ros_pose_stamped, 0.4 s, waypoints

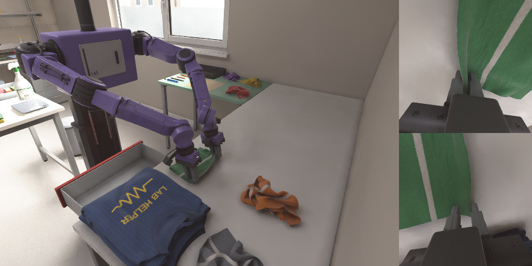R 639 -19 809, 18 7 -98, 98 2 19, 23. L 631 170 807, 18 18 -97, -98 -1 -18, 14. Base. Camera 1076 -549 1416, -52 69 -50, 79 61 0
right_pose: {position: {x: 0.6385, y: -0.0192, z: 0.8091}, orientation: {x: 0.695, y: 0.712, z: 0.091, w: 0.041}}
right_gripper: {position: 0.0233}
left_pose: {position: {x: 0.6307, y: 0.1697, z: 0.8068}, orientation: {x: -0.709, y: 0.694, z: -0.001, w: 0.126}}
left_gripper: {position: 0.0142}
base: {forward: 0.0000, left: 0.0000, turn_left: 0.000}

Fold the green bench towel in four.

right_pose: {position: {x: 0.6583, y: -0.0176, z: 0.8111}, orientation: {x: 0.690, y: 0.704, z: 0.141, w: 0.091}}
right_gripper: {position: 0.0281}
left_pose: {position: {x: 0.6714, y: 0.1724, z: 0.8087}, orientation: {x: -0.707, y: 0.692, z: -0.069, w: 0.128}}
left_gripper: {position: 0.0270}
base: {forward: -0.0002, left: 0.0000, turn_left: 0.000}
